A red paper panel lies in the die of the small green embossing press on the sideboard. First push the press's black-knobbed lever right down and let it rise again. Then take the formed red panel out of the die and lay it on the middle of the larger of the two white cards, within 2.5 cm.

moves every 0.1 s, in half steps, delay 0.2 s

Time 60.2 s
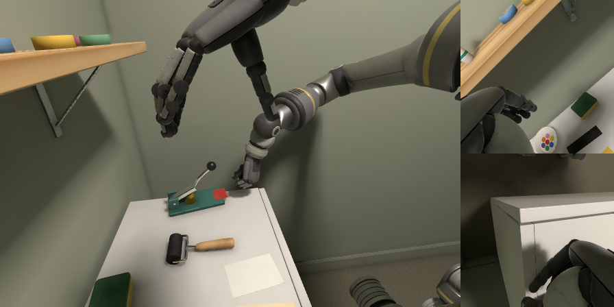C527 R502605402427558536530574441001t513529603i513549604m505536562r492534555l482533550e589541437 L499521304500600500600500509081t513510603i518411604m503410605r489410602l476412586e545498232

R487504485529438497500
R489506485527442498500
R491508484522452497500
R493508483516464497500
R496506489510478497500
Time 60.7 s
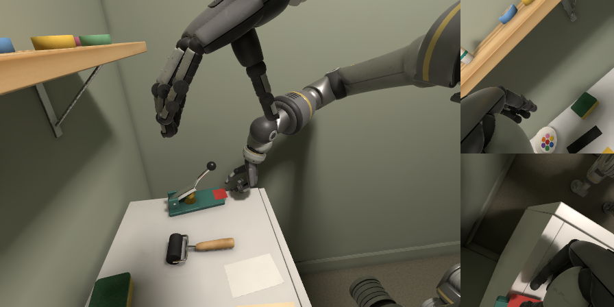C527 R498606398415553505552584488008t512525605i513553605m505537563r492534555l482533550e585543436 L499521304500600500600500509081t513510603i518411604m503410605r489410602l476412586e545498232

hold
hold
hold
R496508501
R494514500
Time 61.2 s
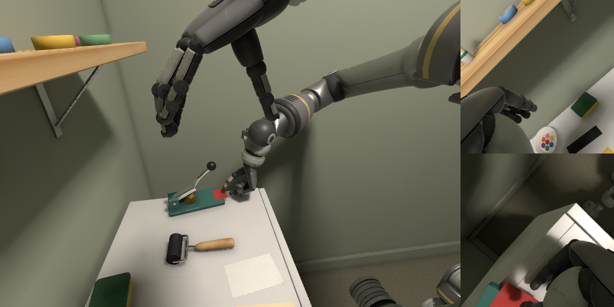C527 R497607395416555494554584504008t512525605i513553605m505537563r492534555l482533550e583544435 L499521304500600500600500509081t513510603i518411604m503410605r489410602l476412586e545498232

R489514497
R486508496
R489504497
R491504497i499504501
R489504497
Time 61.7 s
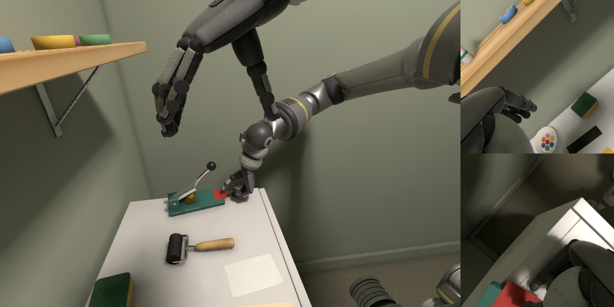C527 R495609395416555494554584504007t512525605i513551605m505537563r492534555l482533550e582547433 L499521304500600500600500509081t513510603i518411604m503410605r489410602l476412586e545498232

R489502497i499505501
Ri499506501
Ri499506501
Ri499507501
hold
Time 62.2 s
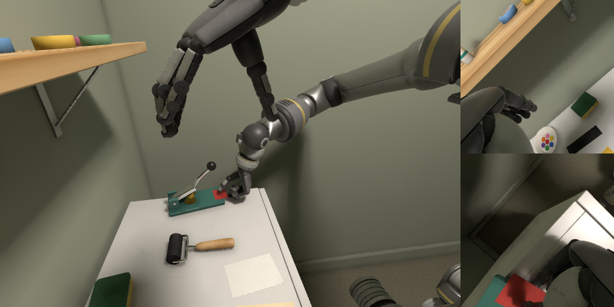C527 R493609394417555494555584504007t512525605i513551605m505536563r492534555l482533550e580548432 L499521304500600500600500509081t513510603i518411604m503410605r489410602l476412586e545498232

Rt500503500i499503501
Rt500506500i500498501
Ri500497501
Rt500506500i500496500
Rt501505500i501495500
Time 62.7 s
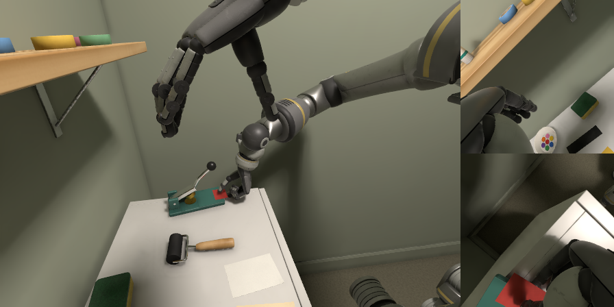C527 R493609394416555494555584504004t512527605i513551605m505536563r492534555l482533550e580548432 L499521304500600500600500509081t513510603i518411604m503410605r489410602l476412586e545498232

Rt501505500i501494500
Rt500505500i501495500
R502500499t500505498i500496498m500500499
R504498501t501510496i501492496m500500498r500500498l501500498
R504498501t502514494i502489495m500500497
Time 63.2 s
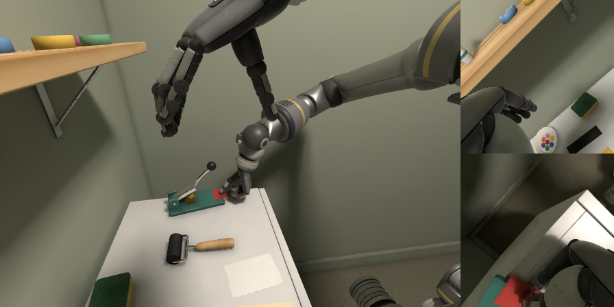C527 R493610394416555494554584504000t513532605i514546606m505536563r492534555l482533550e580548432 L499521304500600500600500509081t513510603i518411604m503410605r489410602l476412586e545498232

R505498503t502515494i502492496r500500497
R505496503t501514495i501495497m500500497l501500498
R505494503i500496497r500500498
R504490501m500500497r500500498l500500498
R506484500t503515494i501496497r500500498l500500498
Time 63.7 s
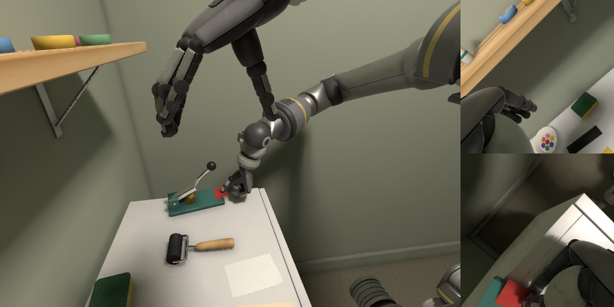C527 R494608394416554494554584504000t513531605i515540604m505536559r492534553l483533548e581547433 L499521304500600500600500509081t513510603i518411604m503410605r489410602l476412586e545498232

R507472502t503514495i502490496m501500497r500500498l500500498
R509466503t503512496r500500498l500500498
R507476502
R503492501i501488495m500501498r500501498l500501498
hold
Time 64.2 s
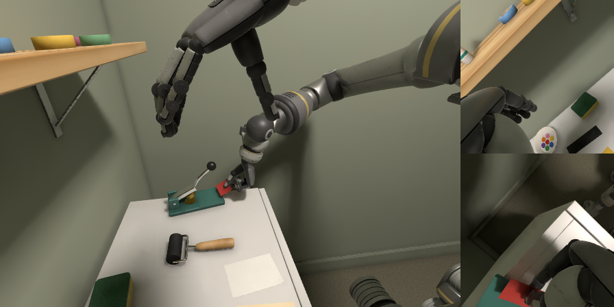C527 R496603395416554494554584504000t512536604i515544605m506537555r492534550l482533545e583543435 L499521304500600500600500509081t513510603i518411604m503410605r489410602l476412586e545498232

hold
R504490474500494500500
R512480446500486500500i502489496m500500499r499501499l500501499
R516478424500480500500
R519482414500476500500
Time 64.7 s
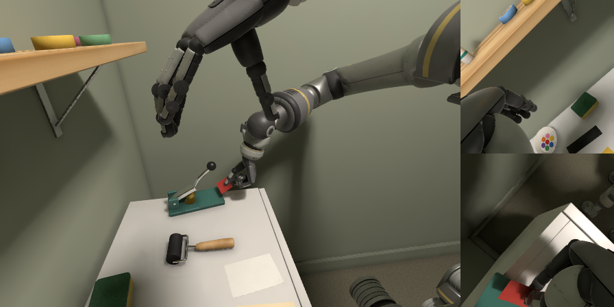C527 R496601393417555493554584505000t512535604i514543605m506538553r492534548l482534543e583543435 L499521304500600500600500509081t513510603i518411604m503410605r489410602l476412586e545498232

R519488408500474500500
R521494407500474500500
R521498405500474500500
R521498405500474500500
R520502404500472500500
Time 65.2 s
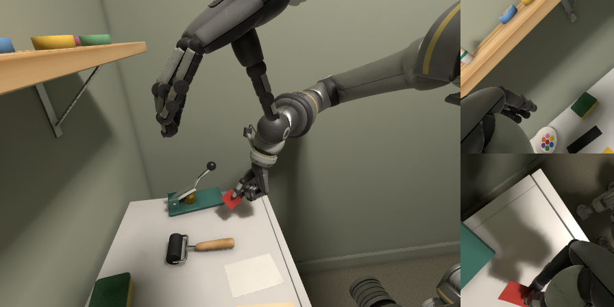C527 R502597370420555475552584516000t512535604i514543605m506537552r491535547l482535542e577548430 L499521304500600500600500509081t513510603i518411604m503410605r489410602l476412586e545498232

R521504405500472500500
R521510407500474500500
R518514410498478501500
R515526426500482500500
R512538446500488500500
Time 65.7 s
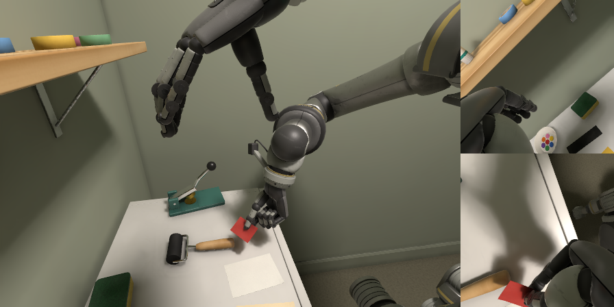C527 R508598344429555456546584529000t512535604i514543605m506537552r491535547l482535542e569557420 L499521304500600500600500509081t513510603i518411604m503410605r489410602l476412586e545498232

R509544468500494500500
R505540482
R502524493t504513495r500501500
hold
hold
